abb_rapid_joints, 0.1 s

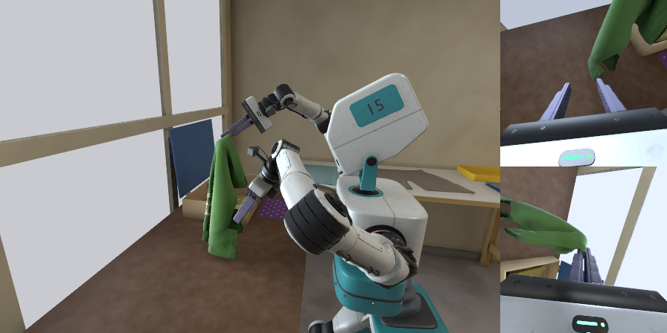R joints 155 26 -110 83 -75 71 -42, 552 -108 467, 81 12 -58, 57 8 82, 4. L joints 135 40 -94 116 -75 76 -114, 438 76 256, 50 -24 -83, -26 -96 11, 60. Torso joints 203. Base. Camera 249 846 631, 21 -94 -27, -98 -22 0
T_ROB_R: MoveAbsJ [154.7,26.5,-109.9,83.3,-74.7,70.8,-42.2], vmax, fine, tool0;
T_ROB_R: g_MoveTo 4.4;
T_ROB_L: MoveAbsJ [134.9,39.7,-94.5,116.2,-75.4,76.0,-114.0], vmax, fine, tool0;
T_ROB_L: g_MoveTo 60.4;
Set_torso [202.9];
Set_base [0.0,0.0,0.0];

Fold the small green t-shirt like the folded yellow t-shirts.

T_ROB_R: MoveAbsJ [154.7,26.5,-109.9,83.4,-74.8,70.7,-42.0], vmax, fine, tool0;
T_ROB_R: g_MoveTo 3.7;
T_ROB_L: MoveAbsJ [134.9,39.6,-93.7,121.2,-82.9,70.5,-109.7], vmax, fine, tool0;
Set_base [-0.1,0.0,0.0];
